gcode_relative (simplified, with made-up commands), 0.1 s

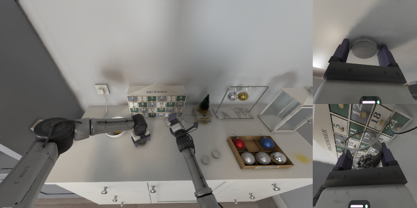R 735 47 949, 89 45 0, 23 -45 -86, 71. L 579 214 864, 0 0 -100, 73 -69 0, 76. Base. Camera 240 23 1523, 70 20 -68, 28 -96 0

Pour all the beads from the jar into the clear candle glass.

T1 G91 G1 X0.0 Y0.0 Z0.0 A0.0 B0.0 C0.0 S61.3
